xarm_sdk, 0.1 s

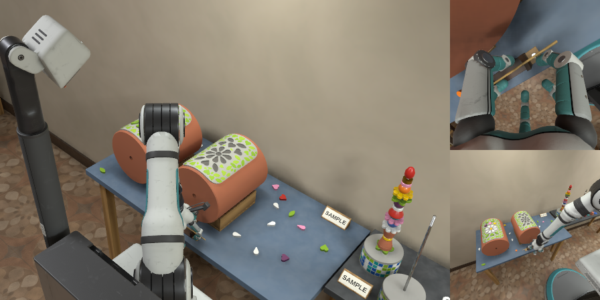R 447 321 20, 27 0 -96, -96 1 -27, 69, tips 0 -42 147, 41 -13 146, 25 34 147, -25 35 147, -41 -13 147. Base. Camera -403 -521 1298, 62 50 -61, 65 -76 4
arm.set_servo_cartesian([447.1, 320.8, 19.6, -164.1, 0.2, -90.4])
arm.set_gripper_position(373)
arm.move_thumb(0.0, -42.3, 146.6)
arm.move_index(41.1, -13.0, 146.3)
arm.move_middle(25.1, 34.5, 146.7)
arm.move_ring(-25.3, 34.9, 146.5)
arm.move_little(-40.8, -13.2, 146.5)
base.move(0.0, 0.0, 0.0)

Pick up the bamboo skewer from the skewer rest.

arm.set_servo_cartesian([443.0, 321.6, 32.4, -164.1, 0.2, -90.4])
arm.set_gripper_position(371)
arm.move_thumb(0.0, -42.1, 146.0)
arm.move_index(40.3, -12.6, 146.3)
arm.move_middle(24.9, 34.1, 146.8)
arm.move_ring(-24.9, 34.1, 146.6)
arm.move_little(-40.4, -13.2, 146.6)
